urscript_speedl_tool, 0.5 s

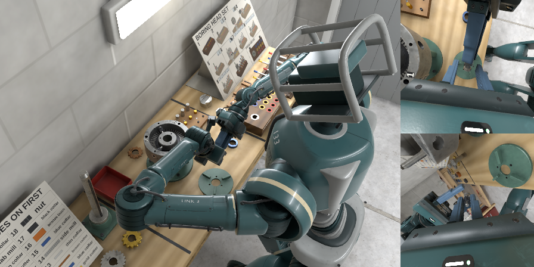R 52 1072 851, -48 42 -77, 50 85 15, 16. L 36 1080 826, 23 90 37, 84 1 -55, 40. Base. Camera 1219, 0 76 65, 100 0 0

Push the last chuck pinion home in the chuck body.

speedl(in_tool([0.000, 0.000, 0.000, 0.00, 0.00, 0.00]), a=5) # right
rq_move(254) # right
speedl(in_tool([-0.001, -0.001, 0.000, 0.00, 0.00, 0.00]), a=5) # left
rq_move(255) # left
set_base([0.000, 0.000, 0.000])
